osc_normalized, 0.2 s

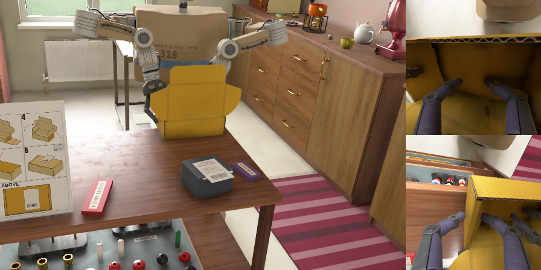R 415 -118 852, 32 22 -92, -25 96 14, 28, tips 0 -24 146, 0 21 145. L 411 20 829, 22 -37 -90, -12 91 -40, 39, tips 0 28 146, 0 -28 146. Base. Camera 1841 -256 1497, -88 19 -44, 18 98 6

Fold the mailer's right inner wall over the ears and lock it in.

[0.003, 0.005, -0.027, -0.146, -0.136, -0.022, 0.50, 0.000, 0.000, 0.000, 0.000, 0.012, 0.003, 0.000, 0.000, 0.000, 0.000, 0.000, 0.000, 0.24, 0.000, 0.000, 0.000, 0.000, 0.000, 0.000, 0.000, 0.000, 0.000]
